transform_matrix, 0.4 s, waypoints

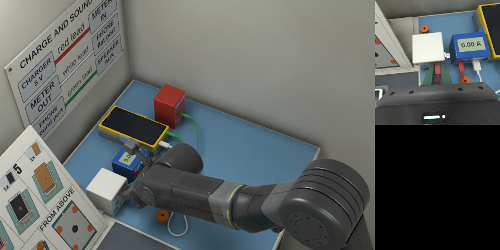R 666 -244 47, 58 -12 -80, -18 -98 2, 15. Camera 321 405 1089, 20 -63 -75, -95 -31 0
matrix: 0.793 -0.185 0.581 0.666 -0.138 -0.983 -0.124 -0.244 0.594 0.018 -0.805 0.047; gripper: 0.015

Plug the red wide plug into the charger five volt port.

matrix: 0.792 -0.187 0.581 0.664 -0.140 -0.982 -0.125 -0.244 0.594 0.018 -0.804 0.048; gripper: 0.025
